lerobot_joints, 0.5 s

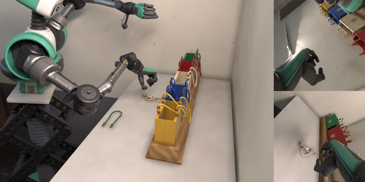R joints 63 34 -60 105 40 -69 12, 563 -51 83, 25 -16 -96, 72 69 7, 10, tips 17 29 106, 18 65 108, 7 43 74, -10 40 66, -21 39 60. L joints 150 46 -133 104 147 2 -109, 632 92 428, 99 -8 -12, 8 100 -1, 10, tips 18 -29 107, 18 -65 107, 7 -43 74, -10 -40 66, -22 -39 59. Torso joints 248. Base. Camera 344 -1263 641, 11 90 -42, 99 -13 -1
{"right_j1.pos": 62.5, "right_j2.pos": 34.4, "right_j3.pos": -59.5, "right_j4.pos": 104.8, "right_j5.pos": 39.6, "right_j6.pos": -68.7, "right_j7.pos": 11.9, "right_grip.pos": 11, "right_thumb_x.pos": 17.4, "right_thumb_y.pos": 28.8, "right_thumb_z.pos": 106.1, "right_index_x.pos": 17.7, "right_index_y.pos": 64.7, "right_index_z.pos": 107.6, "right_middle_x.pos": 6.6, "right_middle_y.pos": 43.4, "right_middle_z.pos": 73.9, "right_ring_x.pos": -9.6, "right_ring_y.pos": 40.0, "right_ring_z.pos": 66.2, "right_little_x.pos": -21.0, "right_little_y.pos": 38.7, "right_little_z.pos": 59.6, "left_j1.pos": 150.1, "left_j2.pos": 46.0, "left_j3.pos": -132.7, "left_j4.pos": 104.4, "left_j5.pos": 146.8, "left_j6.pos": 2.2, "left_j7.pos": -108.9, "left_grip.pos": 11, "left_thumb_x.pos": 18.0, "left_thumb_y.pos": -28.9, "left_thumb_z.pos": 106.6, "left_index_x.pos": 17.7, "left_index_y.pos": -65.3, "left_index_z.pos": 107.3, "left_middle_x.pos": 6.5, "left_middle_y.pos": -43.1, "left_middle_z.pos": 73.6, "left_ring_x.pos": -9.9, "left_ring_y.pos": -40.3, "left_ring_z.pos": 66.3, "left_little_x.pos": -21.5, "left_little_y.pos": -38.8, "left_little_z.pos": 59.2, "t1.pos": 248.1, "forward.pos": 0.0, "left.pos": 0.0, "turn_left.pos": 0.0}

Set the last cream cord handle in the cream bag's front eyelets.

{"right_j1.pos": 60.8, "right_j2.pos": 26.1, "right_j3.pos": -57.9, "right_j4.pos": 92.7, "right_j5.pos": 46.4, "right_j6.pos": -67.8, "right_j7.pos": 15.1, "right_grip.pos": 10, "right_thumb_x.pos": 17.4, "right_thumb_y.pos": 29.5, "right_thumb_z.pos": 106.5, "right_index_x.pos": 17.7, "right_index_y.pos": 64.6, "right_index_z.pos": 107.6, "right_middle_x.pos": 6.6, "right_middle_y.pos": 43.3, "right_middle_z.pos": 73.2, "right_ring_x.pos": -9.7, "right_ring_y.pos": 40.0, "right_ring_z.pos": 65.5, "right_little_x.pos": -20.7, "right_little_y.pos": 38.7, "right_little_z.pos": 59.6, "left_j1.pos": 150.2, "left_j2.pos": 46.1, "left_j3.pos": -132.8, "left_j4.pos": 104.6, "left_j5.pos": 146.8, "left_j6.pos": 2.2, "left_j7.pos": -109.0, "left_grip.pos": 11, "left_thumb_x.pos": 18.0, "left_thumb_y.pos": -29.0, "left_thumb_z.pos": 106.5, "left_index_x.pos": 17.8, "left_index_y.pos": -65.3, "left_index_z.pos": 107.3, "left_middle_x.pos": 6.5, "left_middle_y.pos": -43.2, "left_middle_z.pos": 73.2, "left_ring_x.pos": -10.0, "left_ring_y.pos": -40.1, "left_ring_z.pos": 66.0, "left_little_x.pos": -20.6, "left_little_y.pos": -38.8, "left_little_z.pos": 58.5, "t1.pos": 248.1, "forward.pos": 0.1, "left.pos": 0.0, "turn_left.pos": 0.0}
